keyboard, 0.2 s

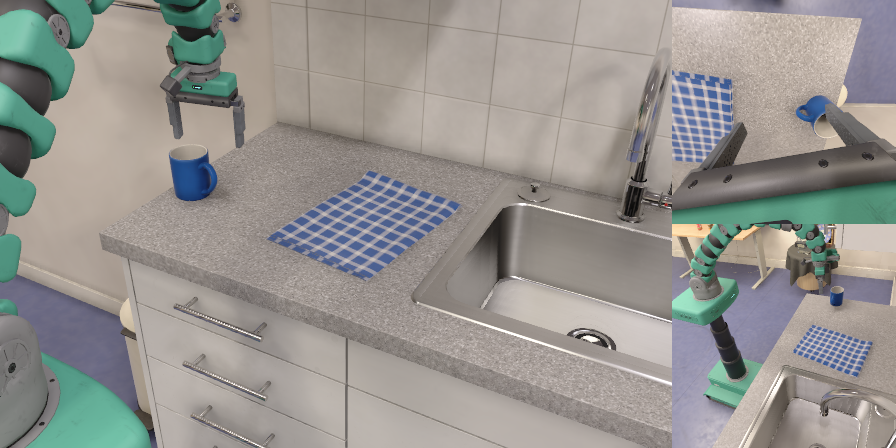R -238 532 1207, -2 100 9, -97 -4 25, 110. Camera 713, 0 51 86, 100 1 0

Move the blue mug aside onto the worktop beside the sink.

> a18 f11 w25 i2 q7
